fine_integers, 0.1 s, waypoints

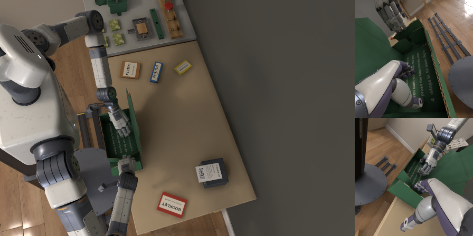R 248 -178 879, 7 -7 -99, 9 99 -6, 96, tips 15 -12 123, 21 105 124, 4 106 125, -13 107 122, -27 101 104. L 276 73 796, 0 -1 -100, -22 97 -1, 69, tips 14 -5 124, 21 -88 125, 4 -88 125, -12 -89 121, -27 -91 109. Base. Camera 258 -514 2268, 20 34 -92, 94 -35 8
24846,-17779,87894,1379,30598,-998,9600,1489,-1152,12322,2117,10539,12416,395,10629,12514,-1262,10686,12193,-2729,10134,10386,27616,7345,79649,3554,-31205,168,6854,1422,-478,12353,2115,-8825,12532,405,-8839,12458,-1202,-8940,12105,-2749,-9052,10877,0,0,0

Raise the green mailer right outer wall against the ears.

24846,-17779,83894,1415,30801,-494,9534,1492,-1182,12330,2108,10563,12379,404,10602,12474,-1255,10682,12197,-2800,10421,10208,27633,7800,78683,3458,-31210,486,6652,1474,-675,12406,2115,-8721,12560,397,-8801,12489,-1203,-8944,12101,-2741,-9055,10892,-1,-36,2
